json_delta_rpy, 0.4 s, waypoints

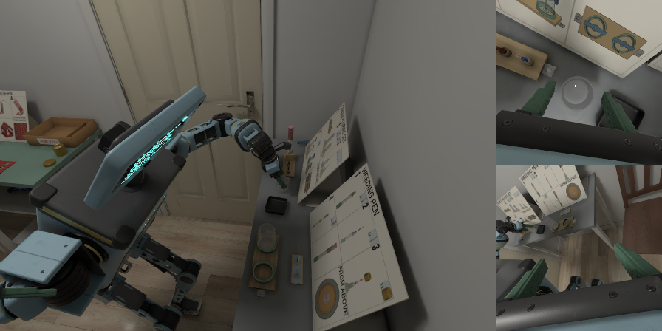R 219 -376 324, 61 49 -62, 29 -87 -40, 110. L 527 368 62, 42 11 -90, 25 -97 0, 76. Base. Camera 615 -440 782, -22 75 -62, 97 24 -5

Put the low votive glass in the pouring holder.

{"right": {"position": {"x": 0.0, "y": -0.2, "z": 0.0}}, "left": {"position": {"x": 1.6, "y": 2.1, "z": -29.2}, "rotation": {"roll": 0.0, "pitch": -0.1, "yaw": 0.0}}, "base": {"forward": 0.0, "left": 0.1, "turn_left": 0.0}}
